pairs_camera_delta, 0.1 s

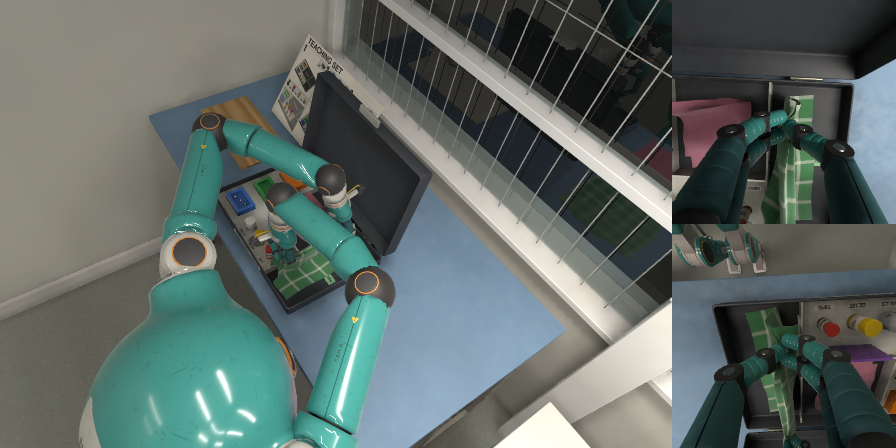R -137 84 1209, -8 59 80, -54 -70 46, 0, tips 0 -6 145, 12 6 147, -12 3 146. L 21 4 1283, 15 45 88, 54 71 -45, 0, tips 0 7 145, 12 -5 146, -12 -5 147. Base. Camera 1129, 7 -60 -80

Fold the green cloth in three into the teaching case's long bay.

R: position x=-11 y=-2 z=+22 rotation rx=+0.2 ry=+0.0 rz=+0.0 grip=+1 thumb thumb_x=+0 thumb_y=+16 thumb_z=-9 index index_x=+0 index_y=-14 index_z=-7 middle middle_x=+0 middle_y=-11 middle_z=-6 | L: position x=-11 y=-2 z=+22 rotation rx=+0.0 ry=+0.0 rz=+0.0 thumb thumb_x=+0 thumb_y=-17 thumb_z=-9 index index_x=+0 index_y=+13 index_z=-6 middle middle_x=+0 middle_y=+14 middle_z=-7
